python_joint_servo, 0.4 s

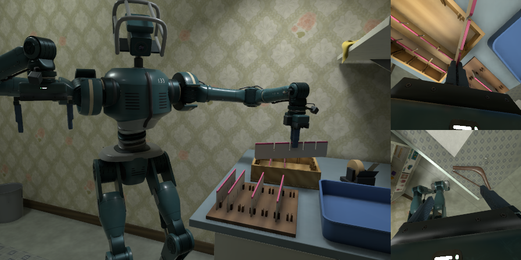R joints 159 86 -134 125 -72 107 -140, 307 -370 1048, 0 0 -100, 0 -100 0, 110. L joints 78 67 -69 81 -97 99 78, 477 468 944, -1 2 -100, 91 -41 -2, 3. Torso joints 357. Base. Camera 1161 -403 1180, -84 51 -18, 52 86 2
right.servo_j([2.769, 1.499, -2.344, 2.177, -1.263, 1.875, -2.447])
right.gripper.move(0.110)
left.servo_j([1.355, 1.176, -1.205, 1.414, -1.696, 1.735, 1.362])
left.gripper.move(0.003)
torso.move(0.357)
base.move(0.000, 0.000, 0.000)

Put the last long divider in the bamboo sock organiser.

left.servo_j([1.307, 1.285, -1.182, 1.367, -1.690, 1.715, 1.781])
left.gripper.move(0.000)
